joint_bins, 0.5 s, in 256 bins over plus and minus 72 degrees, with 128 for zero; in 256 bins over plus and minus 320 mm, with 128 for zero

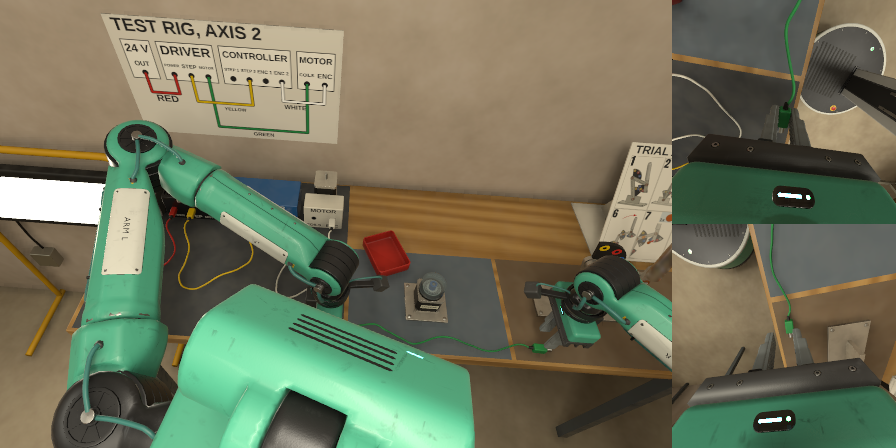R joints 111 77 -113 123 -88 86 -55, 449 -392 93, -1 -1 -100, 98 18 -1, 26. L joints 102 25 -105 131 -88 76 24, 370 48 75, 0 0 -100, -98 -18 0, 16. Torso joints 562. Base. Camera 12 -21 863, 61 12 -79, 24 -97 4

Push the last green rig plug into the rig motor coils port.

125 126 126 129 125 123 131 60 129 135 128 133 128 129 126 0 128 128 128 128
